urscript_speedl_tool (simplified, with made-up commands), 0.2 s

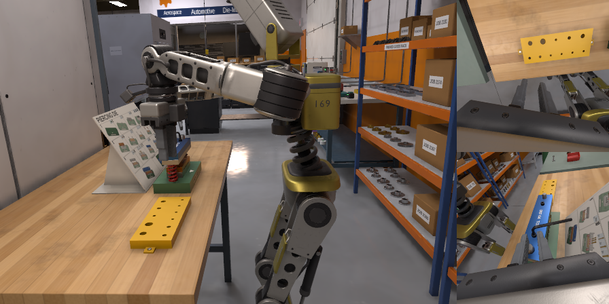R -207 239 1324, 26 53 -81, -95 0 -30, 18. L -148 200 774, 0 100 0, 41 0 91, 23. Base. Camera 1283, -1 25 97, 100 4 0

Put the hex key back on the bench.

right: speedl(in_tool([-0.023, -0.003, 0.009, 0.04, 0.03, -0.03]), a=5)
right: rq_move(213)
left: speedl(in_tool([0.000, 0.000, 0.000, 0.00, 0.00, 0.00]), a=5)
left: rq_move(201)
set_base([0.000, 0.000, 0.00])
